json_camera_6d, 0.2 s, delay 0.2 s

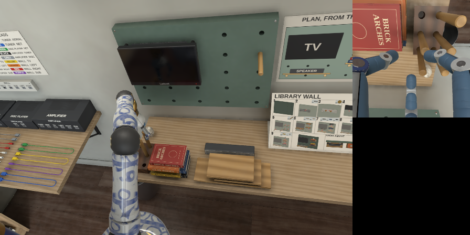R -169 86 1263, 20 66 72, -74 -39 55, 46, tips 0 -31 146, 26 16 147, -27 15 147. Base. Camera 1186, -18 -66 -73
{"arm": {"position": [-0.169, 0.086, 1.263], "rotation": [-0.646, 0.643, -0.412, -0.738, -0.386, 0.554], "gripper": 0.046, "thumb": [0.000, -0.031, 0.146], "index": [0.026, 0.016, 0.147], "middle": [-0.027, 0.015, 0.147]}, "base": [0.000, 0.000, 0.000]}

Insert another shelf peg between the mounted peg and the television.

{"arm": {"position": [-0.194, 0.108, 1.283], "rotation": [-0.645, 0.643, -0.413, -0.739, -0.389, 0.549], "gripper": 0.046, "thumb": [0.000, -0.031, 0.147], "index": [0.027, 0.016, 0.147], "middle": [-0.027, 0.016, 0.146]}, "base": [0.000, 0.000, 0.000]}
